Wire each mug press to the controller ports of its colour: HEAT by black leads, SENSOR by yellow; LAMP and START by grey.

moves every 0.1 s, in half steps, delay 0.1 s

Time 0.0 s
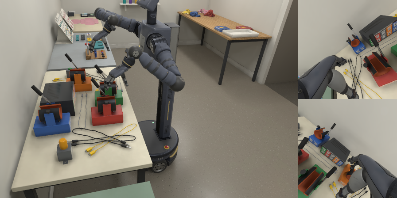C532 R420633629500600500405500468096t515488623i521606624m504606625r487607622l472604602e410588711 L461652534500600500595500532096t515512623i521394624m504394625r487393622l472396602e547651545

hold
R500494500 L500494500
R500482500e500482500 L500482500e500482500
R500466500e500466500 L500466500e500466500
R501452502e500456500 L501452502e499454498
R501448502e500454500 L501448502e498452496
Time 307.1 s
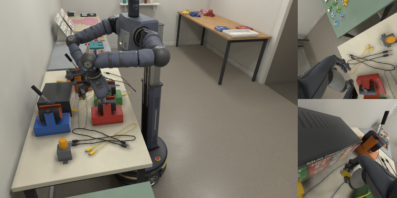C532 R388713598492599494438500579011t509535623i523561626m506563625r490543556l478542551e373623636 L444645493487574566448438559027t515474624i524432626m506432625r490460566l478461560e516589491

R505498487500496500500t509529488i498482493m500485493 L506500499 B500500493
R503498488500496500500 L504500498 B500500494
R502500490 L504500498500498500500 B500500495
R503500492500498500500t509530487m498486494 L506500499
R504500494 L506500499 B500500498
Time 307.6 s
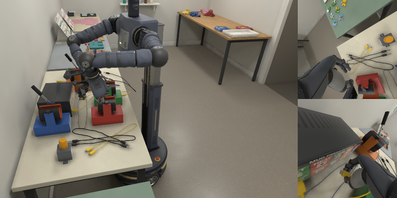C532 R388713598492599494438500578011t509535623i523560626m509563625r490543556l478542551e374623636 L442645493488574566449438560027t515474624i524432626m506432625r490460566l478461560e514590490

R502500495500498500500 L506500499
R502500495 L506500498
L506500498500498500500
hold
R500500500
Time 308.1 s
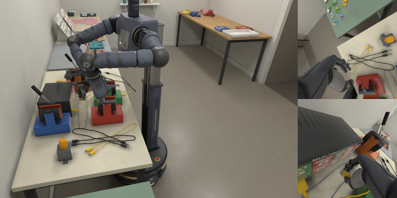C532 R389713597492599494437500578011t508535623i523560626m508563626r490543556l478542551e375623636 L443645493487574566448438559027t515474624i524432626m506432625r490460566l478461560e516590490

hold
hold
R500500504 L484500513500494500500
R500498509 L465500530499486498500
R497498508 L443498549499480498500
R497500503 L424498561498474496500
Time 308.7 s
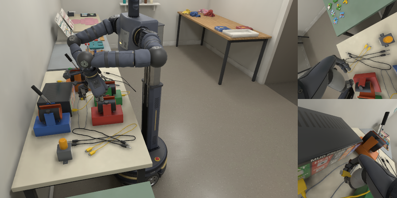C532 R389712598492599494437500578011t508535623i523560626m508563626r490543556l478542551e375623636 L436645498482574564443439555027t515474624i524432626m506432625r490460566l478461560e510589490

L415498570498470496500
L412498573498468496500e421486504
L412498573499468498500e414488509
L414498572499468498500e412490514
L412500573499468498500e410494519
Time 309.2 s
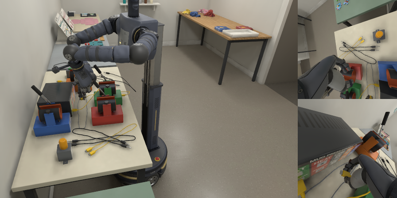C532 R389713598492599494437500577011t508535623i523560626m508563626r490543556l478542551e375623636 L412645518467576556427442537027t515474624i524432626m506432625r490460566l478461560e488587491

L412500573499468498500e413490525
L413500575499466498500
L412500573498466496500
L413502575501468497500
L413506575501468497500
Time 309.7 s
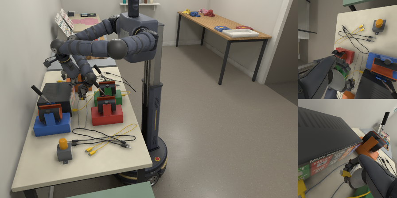C532 R389713598492599494437500578011t508535623i523560626m508563626r490543556l478542551e375623636 L387645537455578543418445513027t515474624i524432626m506432625r490460566l478461560e463585501

L413508577501466497500
L413510577501466497500
L416516578501466497500
L419524579501466497500
L422536577501464497500
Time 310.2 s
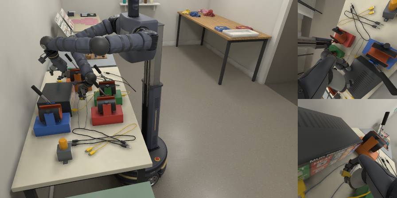C532 R389713598492599494437500578011t508535623i523560626m508563626r490543556l478542551e375623636 L366649555447580529415448489027t515474624i524432626m506432625r490460566l478461560e445588514

L429548577501464497500
L439560576501464497500
L451572573502462499500e458554573
L470582572502462499500e475572557
L489588570504464498500e490582542
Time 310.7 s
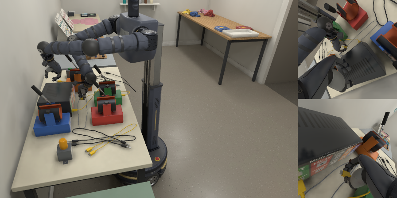C532 R388713598492599494437500578011t508535623i523560626m508563626r490543556l478542551e375623636 L349664576443581511423451460027t515474624i524432626m506432625r490460566l478461560e429598536

L507588560504470498500e499570527
Rt511530487 L516582547502476499500e505558515
L515562530501484502500e509548505
L509544516e507536506
L503522503500498500500
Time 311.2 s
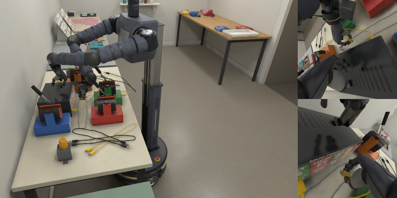C532 R389713598492599494437500578011t509535623i523560626m508563626r490543556l478542551e375623636 L351685588442582500433453442027t515474624i524432626m506432625r490460566l478461560e428615544

hold
hold
hold
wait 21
R488494503500518500500
R477492501503538501500
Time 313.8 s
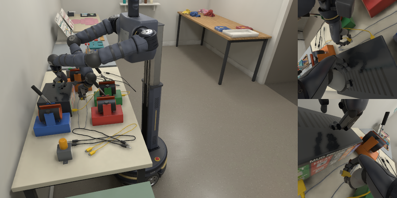C532 R388713598492599494438500578011t509535623i523560626m508563626r490543556l478542551e374623637 L351687588443582500433453442027t515474624i524432626m506432625r490460566l478461560e429617545

R477500482504550500500
R486510458506554499500
R494520441504552498500
R498524435504544498500
R493522444502534499500e551536452 L500504500
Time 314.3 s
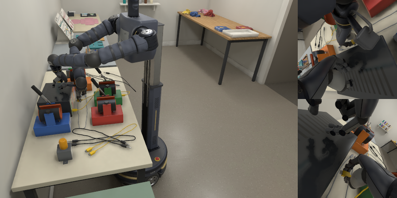C532 R384714591491600501475497597011t509535623i523560626m508563626r490543556l478542551e380628630 L351687589443582500433453442027t515474624i524432626m506432625r490460566l478461560e429617545

R487516460500524500500e541532465 L501506502
R490510482500512500500e523520483 L501506502
R496502495t508531486m498487494
hold
hold
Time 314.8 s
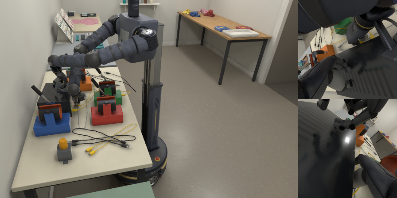C532 R382718582492600504494495600011t509535623i523560626m508563626r490543556l478542551e389634622 L351688589443582500433453442027t515474624i524432626m506432625r490460566l478461560e429618545

R497500499 L500506500
R493500499e503508503 L500510500
R491500500e503510503 L500508500
R491500500e503508503 L500504500
R493500499
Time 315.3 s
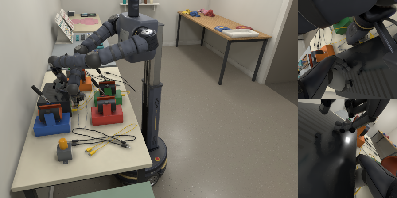C532 R381718582492600504494495600011t508536623i523560626m508564626r490543556l478542551e389635623 L351689588443582500433453442027t515474624i524432626m506432625r490460566l478461560e429618546

hold
hold
Rm498485494
hold
R497500499
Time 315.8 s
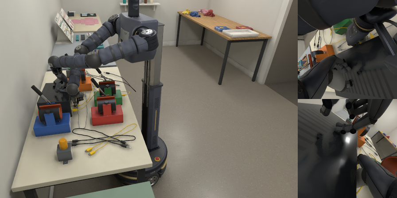C532 R381718582492600504494495600010t507536623i523560626m508564626r490543556l478542551e389636623 L351689589443582500433453442027t515474624i524432626m506432625r490460566l478461560e429618546

hold
R503500501
R507500501e501510506
R508500503e501514508
R506500504e501512508
R501500502t512530486m498484493
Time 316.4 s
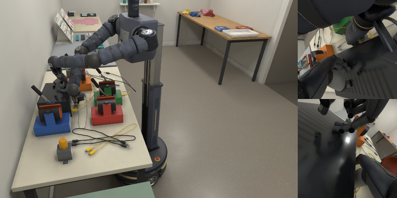C532 R382718582492600504494495600011t507536623i523560626m508564626r490543556l478542551e390638625 L351689588443582500433453442027t515474624i524432626m506432625r490460566l478461560e429619546

R496500502
R493500499
R490500498
R493500499
hold
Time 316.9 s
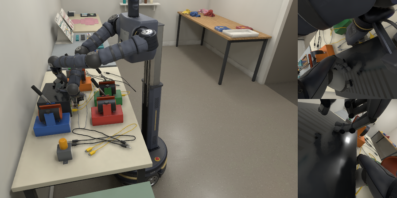C532 R381718582493600504494495600011t508536623i523560626m507564626r490543556l478542551e390638624 L351689588443582500433453442027t515474624i524432626m506432625r490460566l478461560e429619546

hold
hold
hold
R500500500
R504500500
R507500497
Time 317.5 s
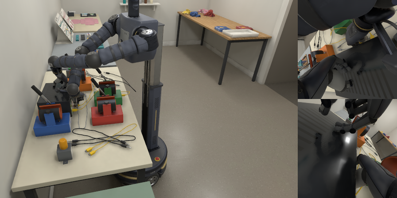C532 R381718582492600504494495600011t508536623i523560626m507564626r490543556l478542551e390638625 L351689589443582500433453442027t515474624i524432626m506432625r490460566l478461560e429619546

R507500495
R503498497
R497498497
R492500497
R490500498
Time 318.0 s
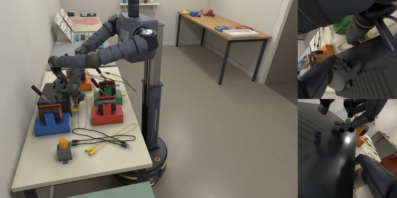C532 R382718581492600504494495600011t508536623i523560626m507564626r490543556l478542551e390638624 L351689588443582500433453442027t515474624i524432626m506432625r490460566l478461560e429619546

hold
hold
hold
hold
R502500499
R507500501
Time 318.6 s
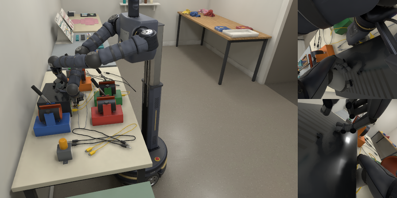C532 R381718581492600504494495600011t508536623i523560626m507564626r490543556l478542551e390637624 L351689589443582500433453442027t515474624i524432626m506432625r490460566l478461560e429619546

R508500503
R506500504
R500500504
R496500502
R493500499
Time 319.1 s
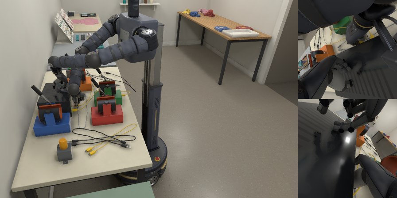C532 R382718582492600504494495600011t508536623i523560626m507564626r490543556l478542551e390638624 L351689588443582500433453442027t515474624i524432626m506432625r490460566l478461560e429619546

R490500498
R489500494 L500508500
R486500493t512529487 L500514500
R483500492 L500514500i500498500
R480500489
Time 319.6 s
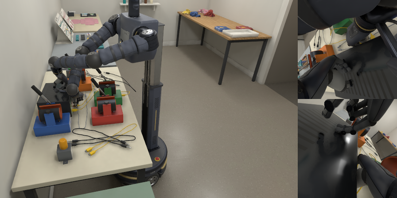C532 R380718581493600504494495600010t507536623i523560626m507564626r490543556l478542551e391637623 L352690589442582500433453442025t515474624i523437624m506432625r490460566l478461560e429619546

R477500488 Li501493501
R476500489t513529487i498484493m499483492 L497506497i502491502
R473500488t511528488i498484494m498482492 Li502490502
R470500487 Li502489503
Li502488503
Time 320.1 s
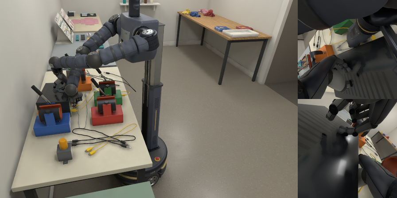C532 R379718580493600505493495600010t506537622i523561626m506565626r490543556l478542551e392637621 L352690589442582499433452442025t515475624i523437624m506432625r490460566l478461560e429619546

Li502487503
R488500497 L497504497
R496500502 L497500499i502486502
R498500501 Li502486502
R498500501 L500502500i501486502
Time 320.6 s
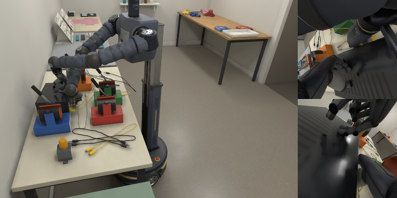C532 R378718580492600504493495600010t506537623i523560626m506564626r490543556l478542551e391637622 L351690588442582500433453442027t515475624i524433625m506432625r490460566l478461560e429619546

R498500501
Li501487501
Li502487501
R503500503 L503502503
R509500507 L503498503
hold
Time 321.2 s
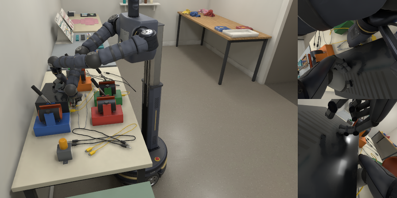C532 R378718580492600504493495600010t506536623i523560625m506564626r490543556l478542551e391637622 L351689588442582499433453442028t515475624i524431625m506432625r490460566l478461560e429619546

R505500502
Rt510529487i498486494m500484492
R502500499 Li501493501
hold
Li501494501
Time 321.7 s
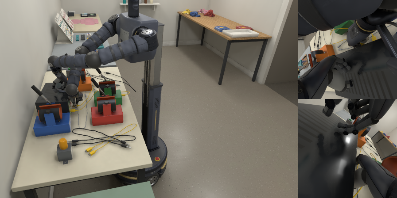C532 R379718581492600504494495600010t506536623i524559625m508564626r490543556l478542551e391637623 L351689588442582500433453442030t515475624i524428626m506432625r490460566l478461560e429618545

Li501495501
hold
Li501496501
R506500504 Li501496501
R511500506 Li500497500
R516500506
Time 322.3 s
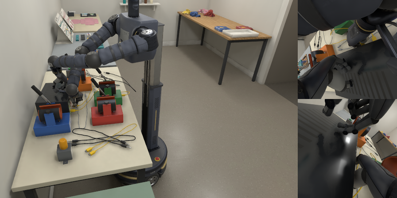C532 R380718581492600504494495600010t506536623i524559625m508564626r490543556l478542551e390637623 L351689588443582500433453442029t515475624i524429626m506432625r490460566l478461560e429618545

R518500505 Li500498500
R517500504
R515500504 Li501498501
R510500502 Li501498501
Li501499500
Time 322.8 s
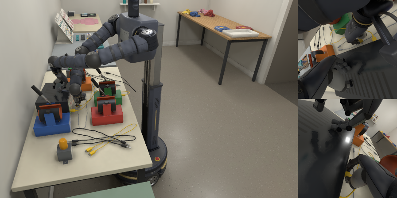C532 R384718582492600504494495600010t506536623i524559625m508564626r490543556l478542551e390638625 L351689588443582500433453442029t515475624i524430626m506432625r490460566l478461560e429618545

hold
hold
R514490492498492501500t512529487i498487495m497483493
R527480482498482501500
R537476471496476502500 Li500499501
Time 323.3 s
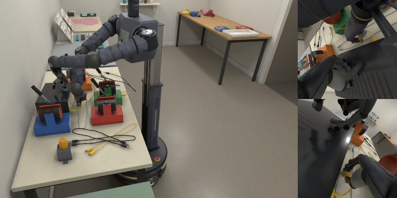C532 R387716581492600503490496599010t506536623i524559625m507564626r490543556l478542551e390638625 L351689589443582500433453442028t515475624i524431625m506432625r490460566l478461560e429619546

R541476465496476502500e514502483
R534484468496482502500e519512488 Li500500501
R526494474498488501500e520510487
R516500478498490501500
R516502478498492501500 Li500500499
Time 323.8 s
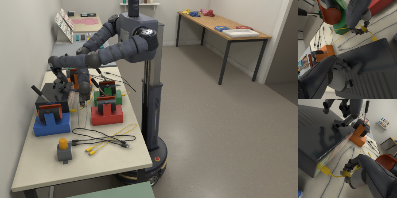C532 R396712573490600499472499596010t507536623i525559625m506564626r490543556l478542551e394638620 L351689589443582500433453442028t515475624i524431626m506432625r490460566l478461560e429618545

R514502477498492501500
R522502475500490500500
R525500478498490501500
R526500480498488501500e514508492
Re510510498
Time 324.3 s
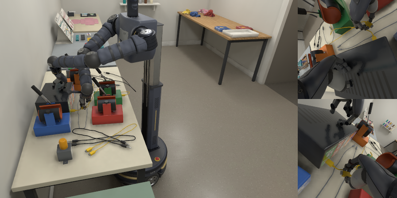C532 R398713568490599497466500594010t507536623i525559625m506564626r490543556l478542551e397638617 L350690589443582500433453442027t515475624i524433625m506432625r490460566l478461560e429618546

R504498498500500500500 Li500498500
Li500499500
hold
R503498501 Li500499501
L503498501
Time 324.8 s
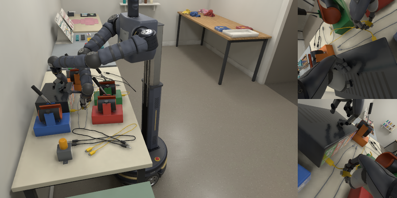C532 R398713568490599497466499594010t507536623i525559625m506564626r490543556l478542551e397638617 L351690588443582500433453442028t515475624i523432625m506432625r490460566l478461560e429619546

R501498502500502500500 L503496501
R493492503500508500500 L503492501
R485486505498514501500 L503486501
R481482506498518501500 L500488500i500501500
R482482508500518500500
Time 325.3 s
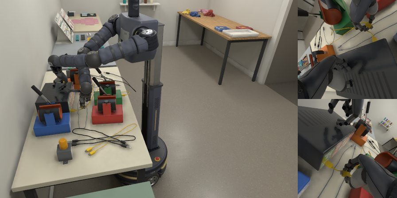C532 R396711569490599497472500596010t507536623i525559625m506564626r490543556l478542551e396637617 L351687588443582500433453442028t515475624i523431626m506432625r490460566l478461560e429618545

R483488521500512500500
R485496535
R487500545
R487502549
R486502552e464486537
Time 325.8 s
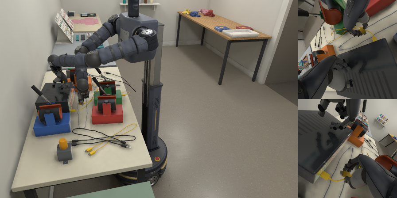C532 R392709577489599497479500598010t507536623i525560625m506564626r490543556l478542551e390637624 L351687588443582500433453442028t515475624i523432626m506432625r490460566l478461560e429617545

R486504552502498499500t509530487m500484493e462476534
R487510549502496499500e467476530
R488518547500492500500e474488531
R488526542500490500500
R487534536502490499500
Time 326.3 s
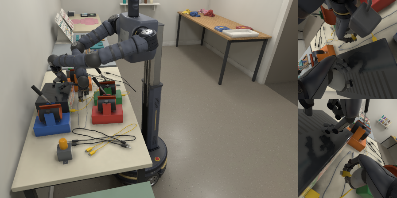C532 R388713591489599497474500596010t507537623i525559625m508564626r490543556l478542551e380633635 L351687588443582500433453442028t515475624i523432626m506432625r490460566l478461560e429617545

R489542531500490500500
R491544526500490500500
R496542517
R498536510t508525490i497489497m498487495
R499522503t503510497i499496499m499495498
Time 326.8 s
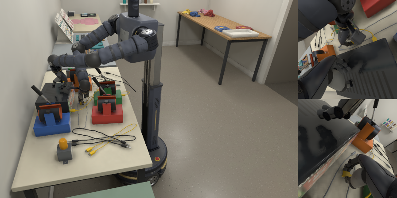C532 R386723597490599497468500595010t507537623i525559625m508564626r490543556l478542551e380636639 L351687589443582500433453442028t515475624i523432626m506432625r490460566l478461560e429617545

Rt500499500i500501500m500501500
Rt500498500i500502499m500502500
Rt500498500i500503500m500503501
Rt500497500i500504500m500505501
Rt504493500i500505500m500507501r500500503l500499501
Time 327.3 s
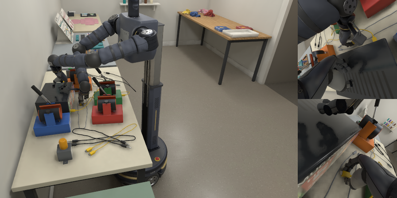C532 R386724597490599497468500595016t507533623i525562625m508565625r490543556l478542551e381637638 L351687588443582500433453442028t515475624i523432626m506432625r490460566l478461560e429617545

Rt507493501i499504500m499507501r500500504l501498505
Rt507496501i499502500m499507501r500499504l501499504
Rm499506501r500498506l501499506
Rm499505501r500497504
Rt501501500r500498503l500499504
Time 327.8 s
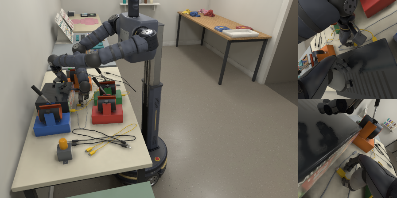C532 R386724597490599497468500595027t514526624i524567625m506569624r490541562l479540556e381637638 L351687588443582500433453442028t515475624i523432626m506432625r490460566l478461560e429617545

Rr500500502l500500502
Rm500502501r500500502
Rt501504499i499498499m500501500
Rt501510498i499495499m500497500r500500499l500500499
Rt502515496i499493498m500494499r500500497l501500497
Rt502516495i499493498m500493498
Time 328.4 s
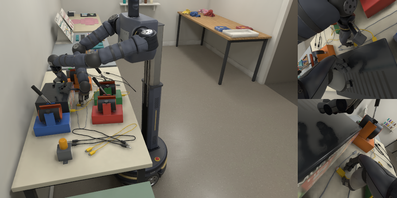C532 R386725597490599497468500595018t515533623i523563625m506569624r490540565l478539559e381637639 L351687589443582500433453442028t515475624i523432626m506432625r490460566l478461560e429617545

Rt499491502i501505501m500499501r500500502l500500501
Rt499486503r500500502l500500502
Rt499484503i501506501r500500502
Rt500494501i500502501m500503502r500500501l500500501
hold
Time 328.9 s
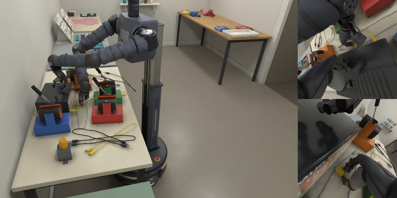C532 R386725597490599497468500595024t515527624i524567625m506565624r490540565l479539559e381637639 L351687588443582500433453442028t515475624i523432626m506432625r490460566l478461560e429617545

Rt500498500i500501500m501505502
R500500500m501506502
R500498500t500499500m501507502
R500496500t500501500
R498498501m500504501
R493500499500506504500m500501500
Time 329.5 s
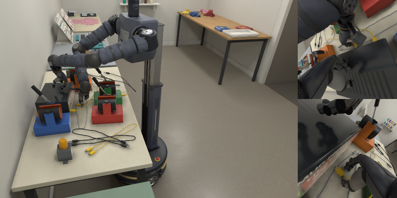C532 R386724597490599497468500595031t515524624i524569625m507571626r490540566l478539559e381637639 L351687588443582500433453442028t515475624i523432626m506432625r490460566l478461560e429617545

R485500496497512508500m499498499
R482500493497516508500
R482500493497518508500m500497499
R489500496498512505500
Rm500499500
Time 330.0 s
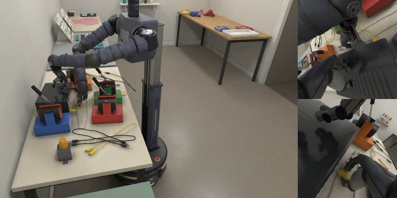C532 R382724596484599496478500598029t515525624i524569625m506570625r490540566l478539559e382638638 L351687588443582500433453442028t515475624i523432626m506432625r490460566l478461560e429617545

hold
Rt500503500i500497500m500498500
Rt500505500i500495500m500495500
Rt500505500i500495500m500495500
Rt500505500i500495500m500495500
Rt500505500i500495500m500495500
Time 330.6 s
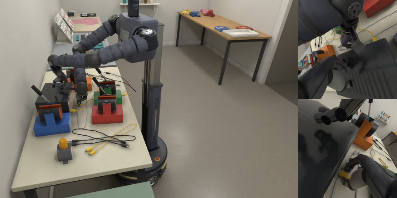C532 R382724596483598496480500598021t515529625i524565625m506565625r490540566l478539559e382638638 L351687588443582500433453442028t515475624i523432626m506432625r490460566l478461560e429617545

R500500500t500505500i500495500m500495500
Rt500500499i500499500m500495500
Rt500504499i499497499m500499499
Rt501509497i499496498m500498498r500500498l501500499
Rt501514496i499494498m500497497r500500497l501500497
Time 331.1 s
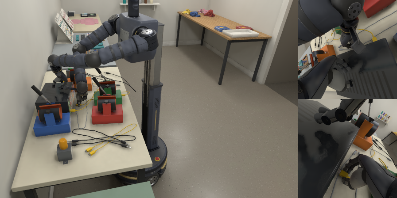C532 R382724596483598496480500598016t515530625i524561626m506560626r490540566l478539559e382638638 L351687589443582500433453442028t515475624i523432626m506432625r490460566l478461560e429617545

Rm500495498
Rr500500497l501500497
Rr500500497l501500498
Rt502511497l500500498
Rr500500497l500500498
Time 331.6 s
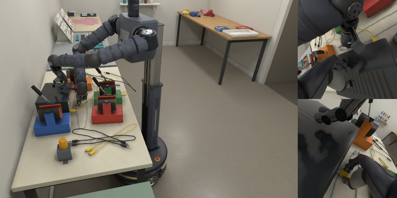C532 R382724596483598496480500598014t515532624i524561625m507561625r490540562l479539556e382638637 L351687589443582500433453442028t515475624i523432626m506432625r490460566l478461560e429617545

hold
Rr500501497l500501498
hold
hold
R500502500r499501499l500501499
R500504500
